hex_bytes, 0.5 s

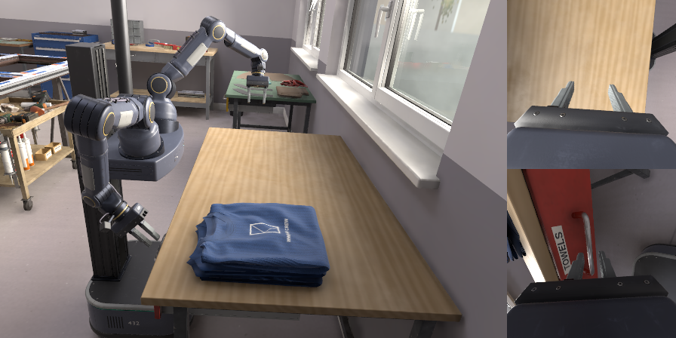R -283 693 936, 70 71 -2, -71 70 1, 28. L 41 409 1744, 0 91 -42, -100 0 1, 65. Base. Camera 1421, 3 41 91, 100 -7 0

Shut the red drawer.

82A7655618027F37F69397FA8008037FA7FD7FB105800800800
